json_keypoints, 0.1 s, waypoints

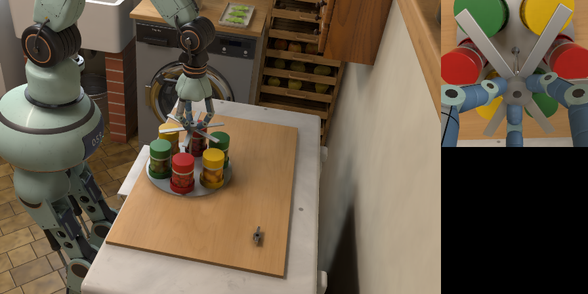R 410 -77 175, 0 0 -100, 53 85 0, 24, tips 0 -17 146, 19 11 147, -18 10 146. Base. Camera 632 -1138 885, -11 80 -59, 98 18 8
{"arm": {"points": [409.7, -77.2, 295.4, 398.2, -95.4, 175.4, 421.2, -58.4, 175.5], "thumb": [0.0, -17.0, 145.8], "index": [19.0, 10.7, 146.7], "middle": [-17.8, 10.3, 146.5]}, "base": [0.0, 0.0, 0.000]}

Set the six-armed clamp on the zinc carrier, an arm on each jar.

{"arm": {"points": [408.9, -77.1, 281.5, 401.4, -89.0, 161.4, 416.6, -64.6, 161.5], "thumb": [0.0, 1.9, 135.8], "index": [-10.1, -4.4, 128.6], "middle": [10.0, -2.1, 129.5]}, "base": [0.3, 0.2, 0.001]}
